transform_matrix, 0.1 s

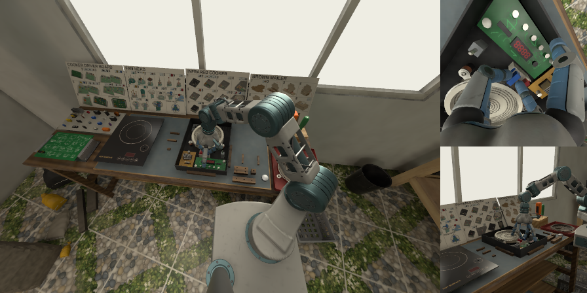R 461 264 73, -5 10 -99, 7 99 10, 16, tips 0 -17 157, 97 0 155, 0 18 156, -97 0 156. Base. Head 3 55. Camera 12 167 762, 57 3 -82, 5 -100 0
matrix: -0.996 0.070 -0.054 0.461 0.065 0.993 0.099 0.264 0.060 0.095 -0.994 0.073; gripper: 0.016; thumb: 0.000 -0.017 0.157; index: 0.097 0.000 0.155; middle: 0.000 0.018 0.156; ring: -0.097 0.000 0.156
base: 0.000 0.000 0.000
head: 0.054 0.961

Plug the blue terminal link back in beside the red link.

matrix: -0.996 0.070 -0.058 0.461 0.065 0.993 0.094 0.264 0.064 0.090 -0.994 0.073; gripper: 0.019; thumb: 0.000 -0.020 0.157; index: 0.113 0.000 0.147; middle: 0.000 0.019 0.156; ring: -0.113 0.000 0.147
head: 0.053 0.959
